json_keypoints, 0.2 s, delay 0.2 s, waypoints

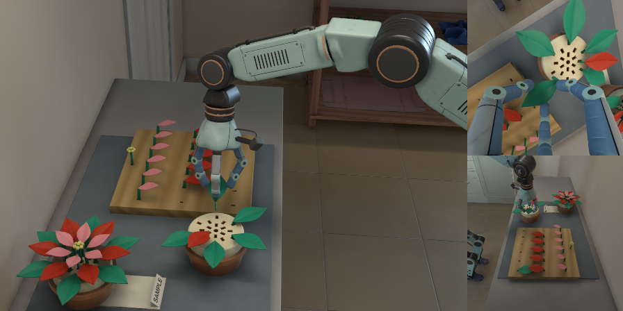R 608 -125 146, 0 23 -97, 86 49 11, 43, tips 0 -30 147, 25 14 146, -27 15 147. Base. Camera 514 913 976, 5 -81 -59, -100 -7 2
{"arm": {"points": [607.7, -152.0, 262.8, 580.4, -140.4, 142.3, 634.9, -109.4, 149.5], "thumb": [0.0, -29.5, 147.0], "index": [24.8, 14.5, 146.3], "middle": [-26.7, 14.6, 147.4]}, "base": [0.0, 0.0, 0.000]}

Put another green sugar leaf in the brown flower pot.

{"arm": {"points": [608.7, -149.6, 259.2, 582.1, -138.4, 138.8, 633.5, -106.6, 145.8], "thumb": [0.0, -28.8, 146.5], "index": [25.5, 14.9, 146.4], "middle": [-25.8, 13.0, 146.7]}, "base": [-0.8, 0.1, 0.000]}
